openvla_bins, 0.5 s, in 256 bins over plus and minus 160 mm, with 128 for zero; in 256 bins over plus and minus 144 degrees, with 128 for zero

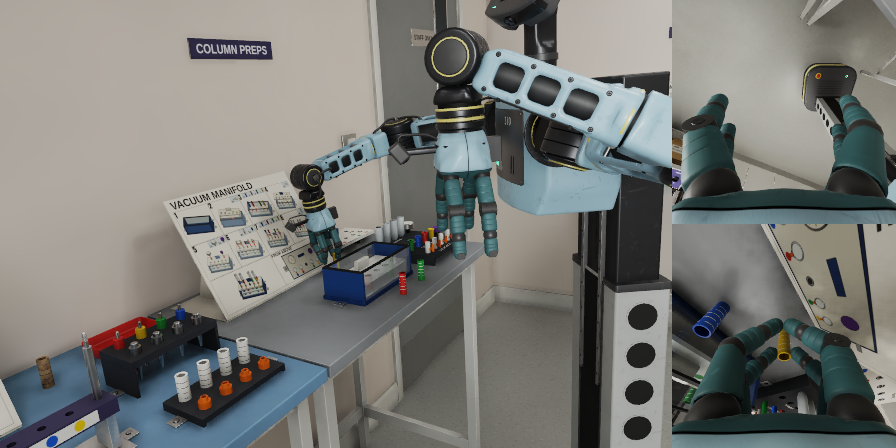R -19 85 1375, 25 92 30, -41 -18 89, 0, tips 19 -8 131, 19 7 131, -19 15 131, -19 -15 131. L 168 12 678, 10 97 23, 4 -24 97, 112, tips 19 66 131, 19 -66 131, -19 -66 131, -19 66 131. Base. Camera 451, -9 -97 -23

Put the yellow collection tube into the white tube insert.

131 91 116 128 130 128 0 128 128 127 128 127 126 128 123 126 128 134 127 128 128 128 128 128 128 255 128 128 128 128 128 128 128 128 128 128 128 128 128 128 128
